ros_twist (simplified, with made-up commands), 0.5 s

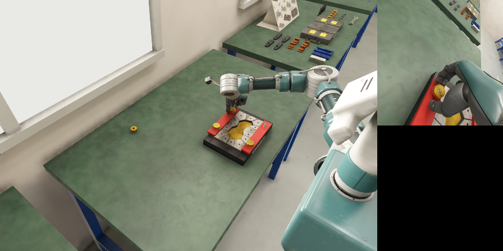R 538 -436 916, -1 -1 -100, 8 -100 1, 40, tips 16 18 125, 24 73 125, 7 73 125, -10 41 63, -22 39 59. Base. Camera 132 435 1696, 43 -58 -69, -79 -62 2

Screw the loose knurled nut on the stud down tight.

twist: {linear: {x: -0.010, y: -0.008, z: 0.001}, angular: {x: 0.00, y: 0.00, z: 0.00}}
gripper: {position: 0.038}
thumb: {thumb_x: -0.001, thumb_y: 0.002, thumb_z: 0.000}
index: {index_x: 0.000, index_y: 0.000, index_z: 0.000}
middle: {middle_x: 0.000, middle_y: 0.000, middle_z: 0.000}
ring: {ring_x: 0.000, ring_y: 0.000, ring_z: 0.002}
little: {little_x: 0.000, little_y: 0.000, little_z: 0.000}
cmd_vel: {linear: {x: -0.001, y: -0.001}, angular: {z: -0.006}}
